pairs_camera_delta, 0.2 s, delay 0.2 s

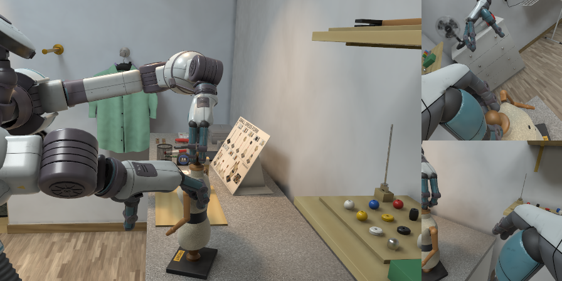R -93 137 784, 8 69 71, 92 -33 22, 119, tips 21 -14 152, 30 130 154, 6 130 155. L -36 39 1104, -3 97 25, -6 -26 96, 23, tips 23 -35 153, 34 -79 155, 9 -80 155. Base. Camera 660, 5 -97 -25

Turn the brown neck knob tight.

R: position x=-1 y=+1 z=+0 rotation rx=+0.0 ry=+0.0 rz=+0.0 thumb thumb_x=+0 thumb_y=+0 thumb_z=+0 index index_x=+0 index_y=+0 index_z=+0 middle middle_x=+0 middle_y=+0 middle_z=+0 | L: position x=+0 y=+0 z=+0 rotation rx=-0.3 ry=+6.8 rz=+2.7 grip=-14 thumb thumb_x=+0 thumb_y=+0 thumb_z=+0 index index_x=+0 index_y=+0 index_z=+0 middle middle_x=+0 middle_y=+0 middle_z=+0 | base forward=+0 left=+0 turn_left=+0.0
